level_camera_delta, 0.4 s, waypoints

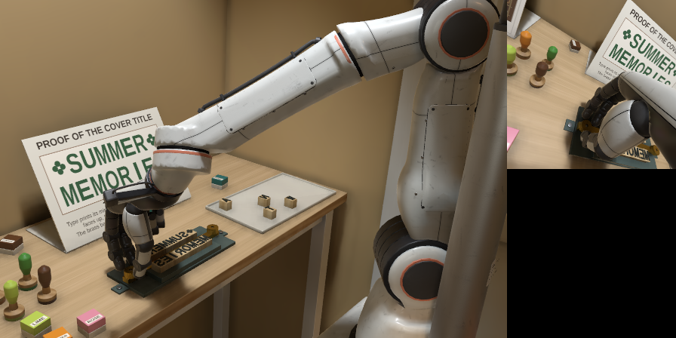R -196 530 829, -1 100 -1, -64 0 77, 20, tips 19 47 175, 35 90 178, 9 86 176, -15 61 80, -31 59 73. Base. Camera 571, 2 37 93, 100 -5 0

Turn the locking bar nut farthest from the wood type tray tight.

R500500500500500500514t502492501i499505500m500508502r500498507l501497509 B500500500
